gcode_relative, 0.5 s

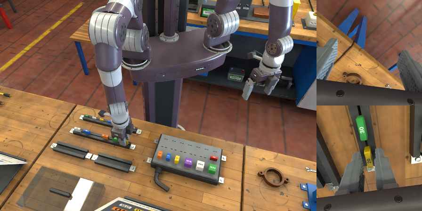R 269 -304 44, 0 0 -100, -83 56 0, 21. L 318 252 216, 0 0 -100, 0 100 0, 94. Base. Camera 816 -319 855, -64 20 -74, 29 96 0

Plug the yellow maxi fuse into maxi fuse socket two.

T1 G91 G1 X0.3 Y0.4 Z-4.6 A0.0 B0.0 C0.0 S0.0
T2 G91 G1 X0.3 Y-0.1 Z-0.1
